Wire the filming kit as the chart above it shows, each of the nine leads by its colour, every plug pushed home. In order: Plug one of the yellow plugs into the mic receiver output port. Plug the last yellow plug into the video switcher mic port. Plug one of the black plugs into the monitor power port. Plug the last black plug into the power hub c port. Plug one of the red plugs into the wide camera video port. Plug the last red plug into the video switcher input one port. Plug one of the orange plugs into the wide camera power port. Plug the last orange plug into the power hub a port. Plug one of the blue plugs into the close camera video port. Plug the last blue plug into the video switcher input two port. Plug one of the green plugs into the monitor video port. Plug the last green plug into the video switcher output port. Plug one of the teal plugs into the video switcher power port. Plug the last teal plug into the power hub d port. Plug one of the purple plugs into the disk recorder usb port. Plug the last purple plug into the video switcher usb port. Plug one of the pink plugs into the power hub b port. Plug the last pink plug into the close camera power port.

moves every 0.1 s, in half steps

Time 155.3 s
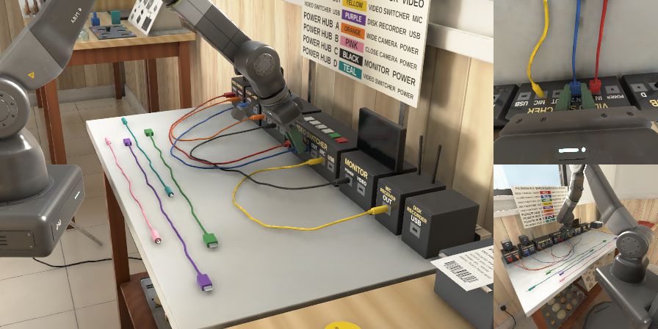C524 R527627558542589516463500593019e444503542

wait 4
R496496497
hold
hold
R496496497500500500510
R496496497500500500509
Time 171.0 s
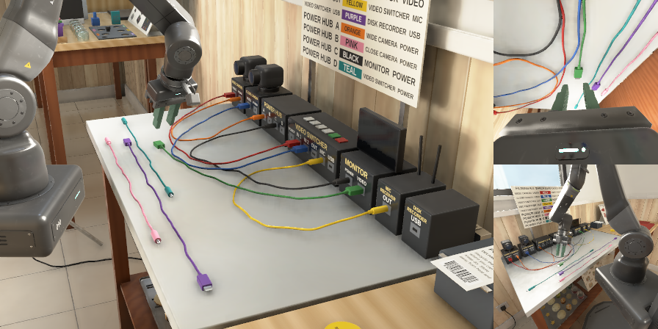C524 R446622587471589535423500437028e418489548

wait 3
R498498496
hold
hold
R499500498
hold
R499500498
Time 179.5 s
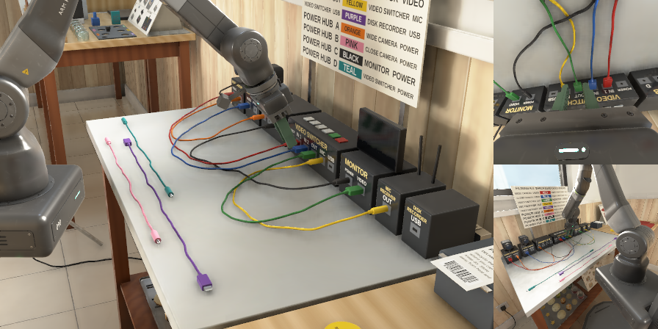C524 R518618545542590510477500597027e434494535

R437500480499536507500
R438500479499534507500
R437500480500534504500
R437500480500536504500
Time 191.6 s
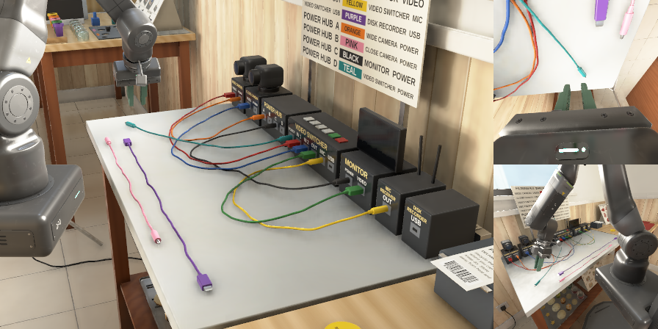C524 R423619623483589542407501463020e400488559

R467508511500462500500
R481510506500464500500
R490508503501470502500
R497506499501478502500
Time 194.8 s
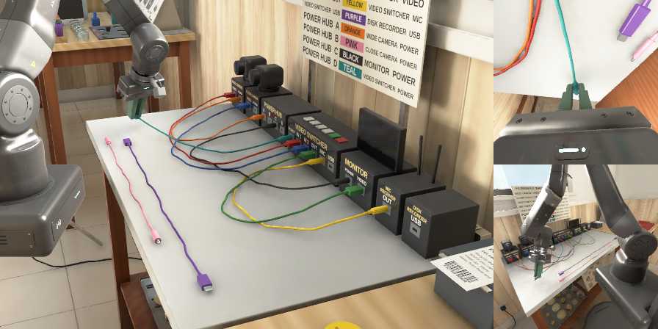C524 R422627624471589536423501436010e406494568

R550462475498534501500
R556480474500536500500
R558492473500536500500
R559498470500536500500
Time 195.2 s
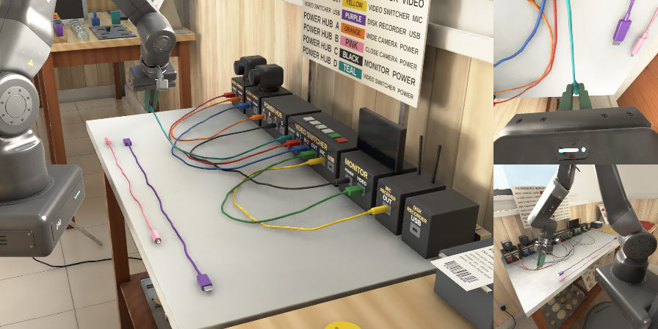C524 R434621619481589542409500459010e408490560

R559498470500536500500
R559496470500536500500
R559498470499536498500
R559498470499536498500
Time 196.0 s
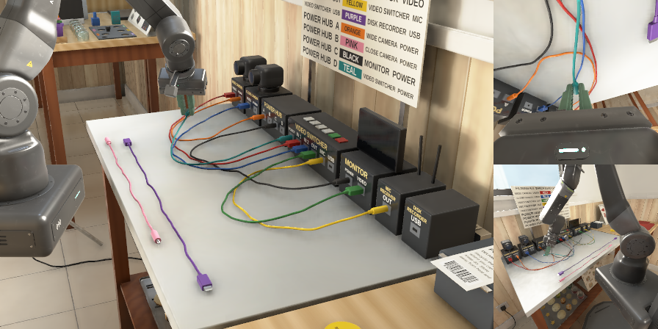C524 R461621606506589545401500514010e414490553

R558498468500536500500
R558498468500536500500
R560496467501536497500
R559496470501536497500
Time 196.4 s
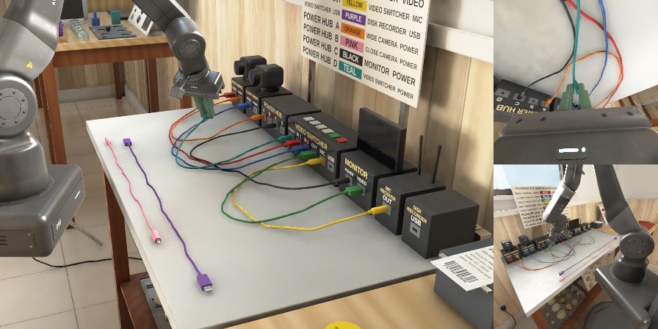C524 R474621600518589542408500540010e418490552

R558498468500536500500
R558498468500536500500
R560498467499538498500
R558498468499538498500
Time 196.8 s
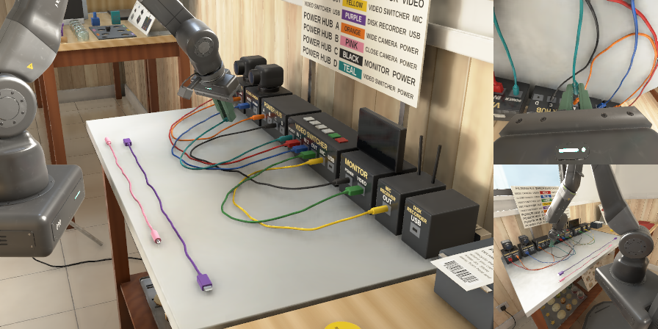C524 R488620593529589535423499564010e421492552

R557498467500536500500
R556500469500536500500
R556504474499536498500
R554512482499534498500
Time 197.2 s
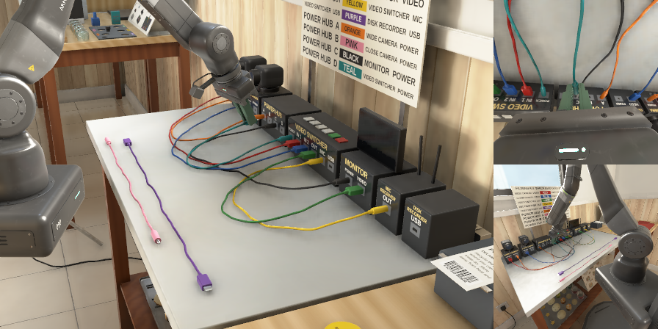C524 R501621587537589526444500583010e426495552

R548524492500534500500
R538526500502528499500
R527520503501518497500
R514512504501510497500
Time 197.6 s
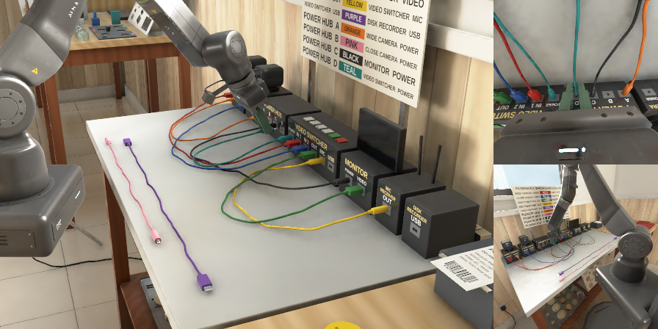C524 R510626587542589518461500592010e433501556

R503504501500506500500
hold
hold
R499498498
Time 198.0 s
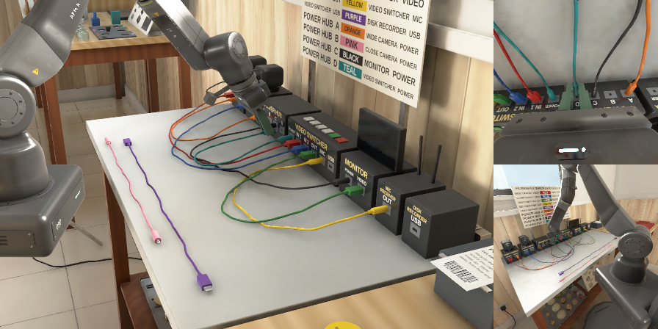C524 R510627587542589516464500593010e434502557

R502498499502500499500
R508498502
R513496502501500497500
R514496504
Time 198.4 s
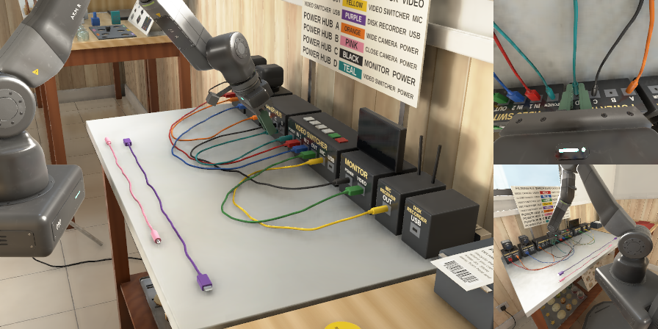C524 R512627588543589517464500593010e435502557

R514498504
R516498505
R519498506
R522498506
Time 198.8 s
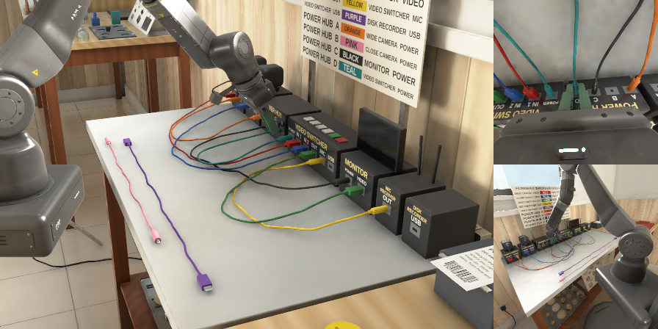C524 R514627588542589516464500593010e436503558

R522498506
hold
R511498503
R504498500
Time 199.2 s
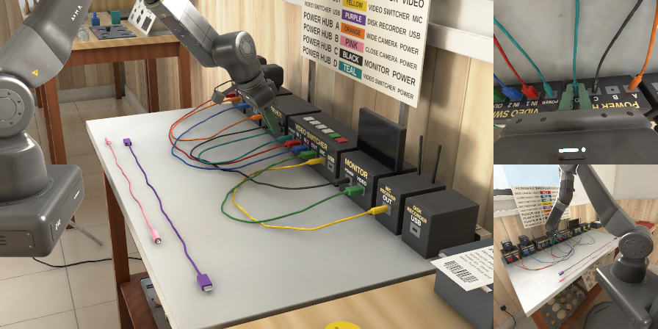C524 R515627589542589516464500593010e436504558

R499498498
hold
hold
R501498497502500499515
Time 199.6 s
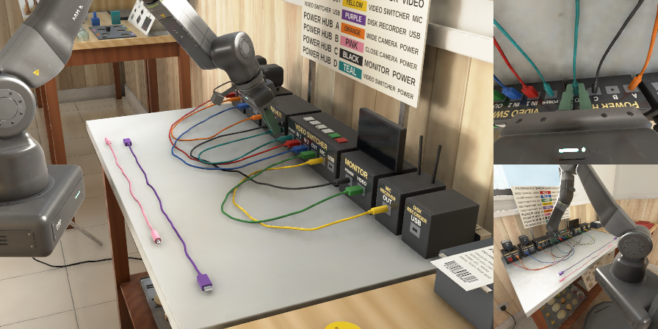C524 R515627589543589517464500593010e436503558

hold
hold
hold
hold
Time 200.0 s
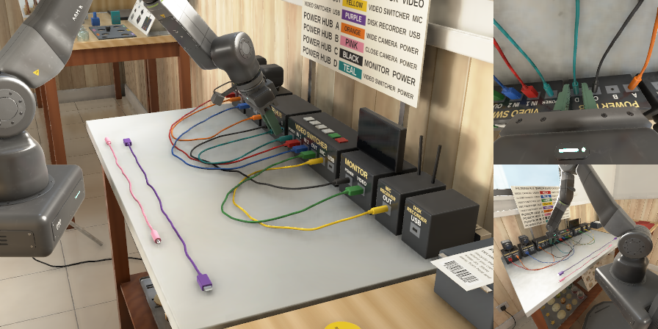C524 R515627589543589517464499593025e436503558

hold
R496496497
R491484496
R484470491498500501500
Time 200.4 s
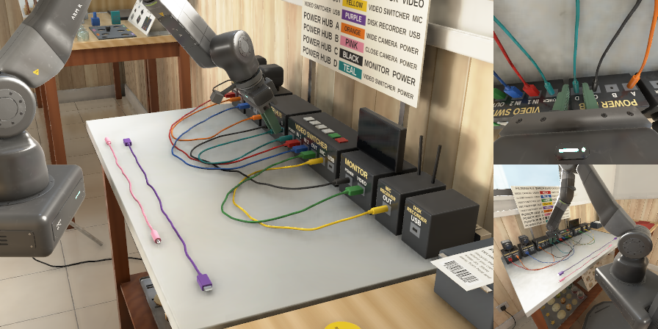C524 R514625588543589517464500593025e435503557

R477458474498504501500
R471456455501510502500
R470472425501518502500
R473490405500526500500
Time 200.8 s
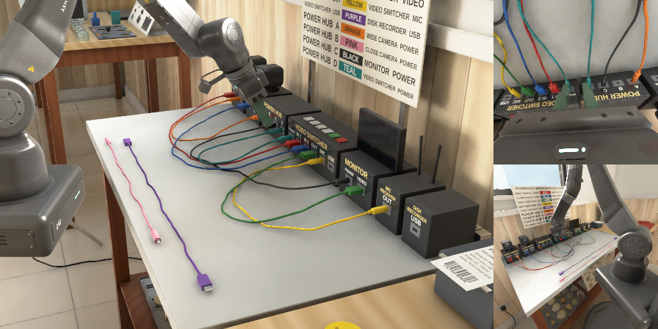C524 R508618576544589513474499596025e429495550

R476498397500528500500
R475500395500528500500
R474500394500528500500
R474500394498528501500
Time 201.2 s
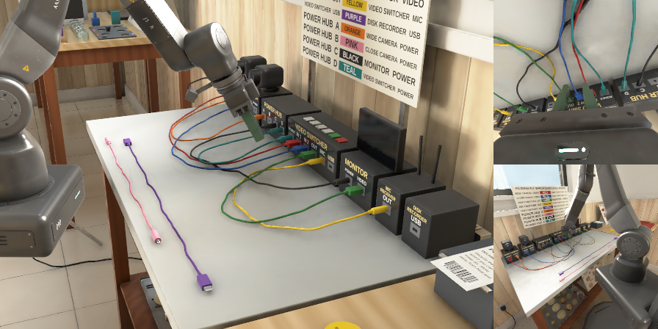C524 R503618552545589503495499600025e427491540

R476500394500528500500
R475500395500528500500
R474500394500528500500
R475500395500528500500
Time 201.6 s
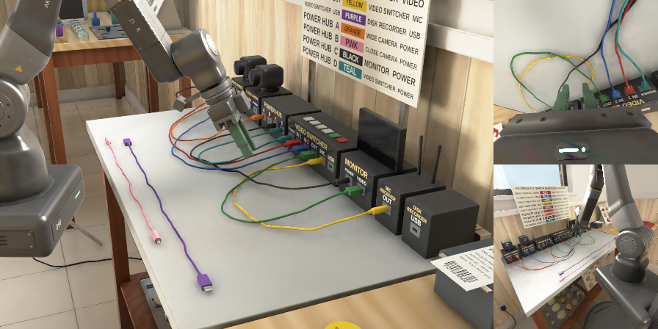C524 R498619529545589493516499599025e426489529

R475500395500530500500
R475498395497530499500
R473500396497528499500
R475500395500528500500
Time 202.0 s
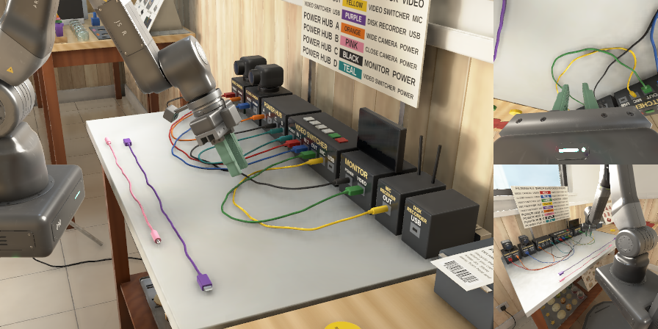C524 R493619506542589483537500593025e425487518

R475500395500528500500
R473500396500528500500
R473500396498528501500
R473500396498528501500
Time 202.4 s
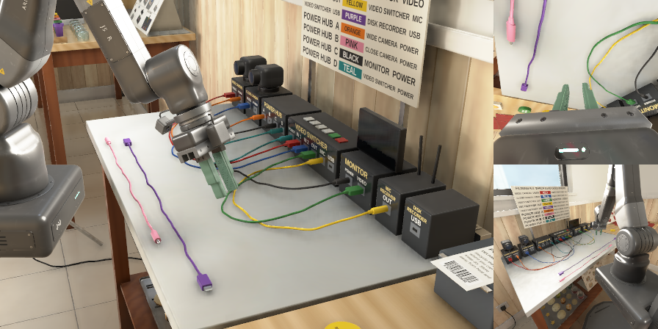C524 R487619483537589475556500583025e424487508

R476500397500528500500
R475498395500528500500
R473498396498530501500
R475500400498530501500
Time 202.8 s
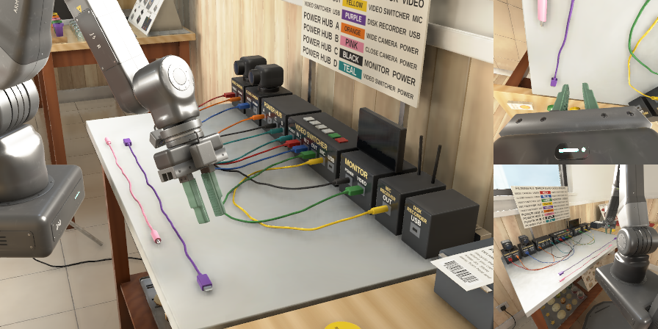C524 R482619460531590468573499568025e423488499

R479506411497530499500
R480516426498532501500
R487524450498534501500
R492530477498534501500
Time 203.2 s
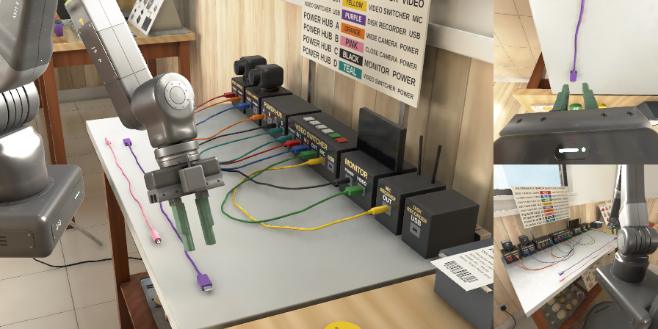C524 R478624445522589461588500548025e427491492

R496526493498526501500
R499518498500516500500
R498508501
hold
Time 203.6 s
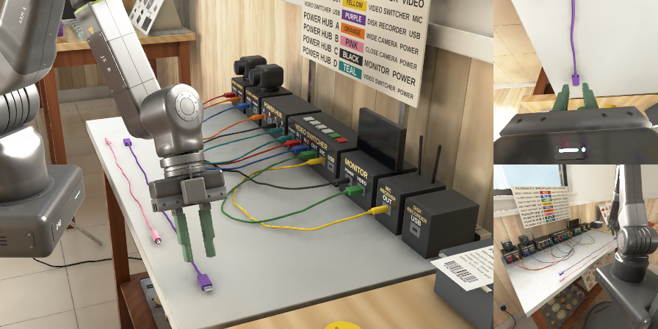C524 R478627445517589459592500539025e432494490

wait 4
R499498503
hold
R499498503
hold
hold
R500508496499502498500
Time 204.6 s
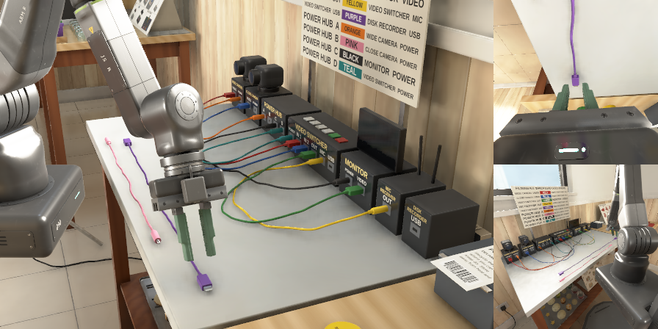C524 R478627445518589459592500539025e432494490

R503520489499506498500
R504528486500506500500
R504530486
R502526492500502500500
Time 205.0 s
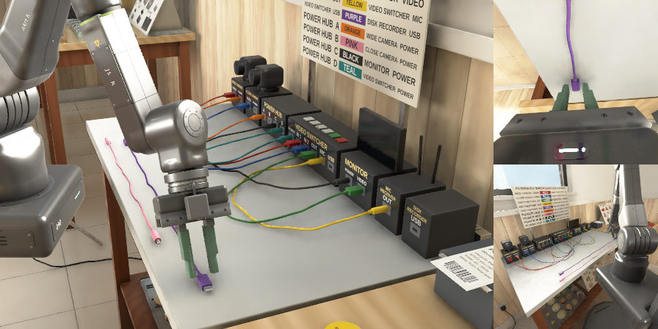C524 R479634442516589458593500536025e436498486

R501520497
hold
R498502501
hold
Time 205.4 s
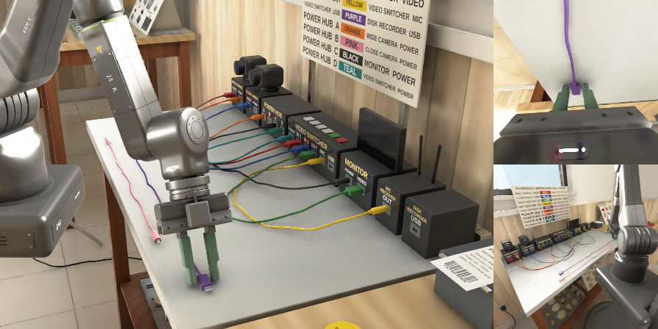C524 R479636442516589458594500535025e438500483

hold
R498498501500500500475
hold
hold
hold
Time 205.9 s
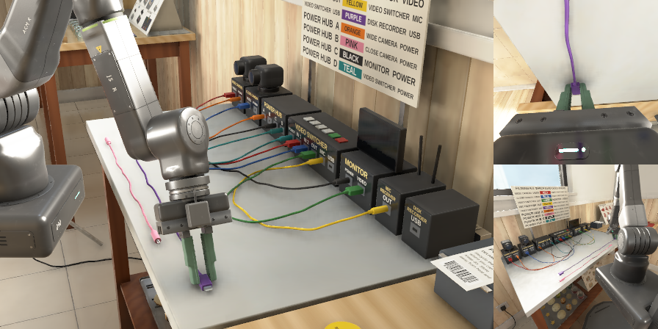C524 R479636442516589458594500535016e438500484

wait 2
R499496503
R504484503500496500500
R511466503500490500500
R524446507500482500500
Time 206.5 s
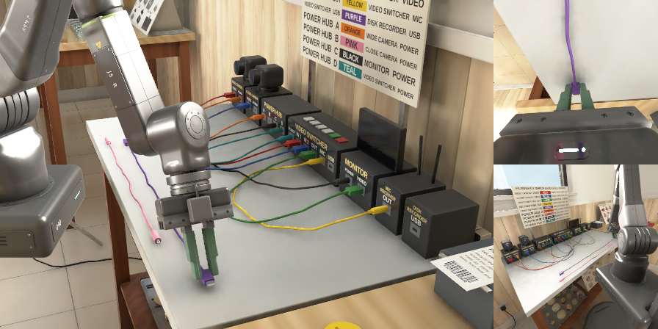C524 R481632442518589459592500539016e436498486

R538434511498474501500
R551448513497466499500
R561472515499464498500
R565490515500464500500
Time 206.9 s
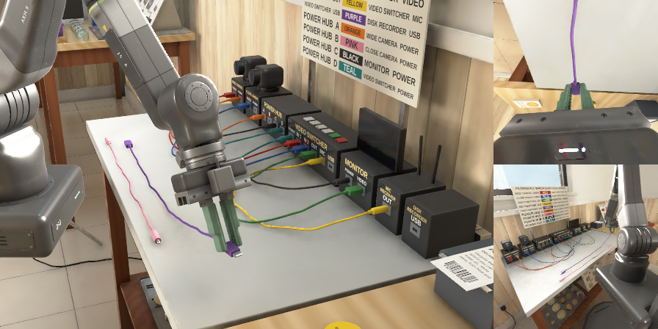C524 R492622444527589464581500559016e433494493

R566496516500462500500
R566496516500462500500
R565494515500464500500
R563496516498464501500
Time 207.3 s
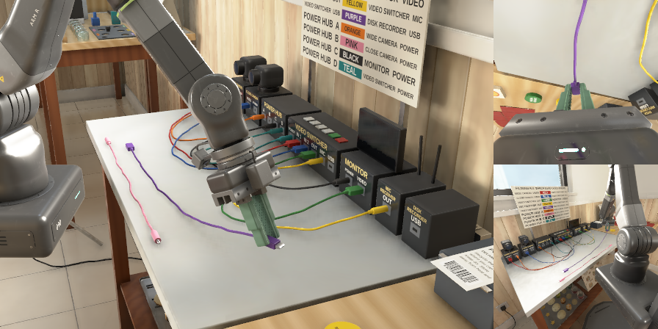C524 R507621448536589473561499579016e438497495

R564498517498462501500
R564496517500462500500
R564496517502462499500
R562496518500462500500
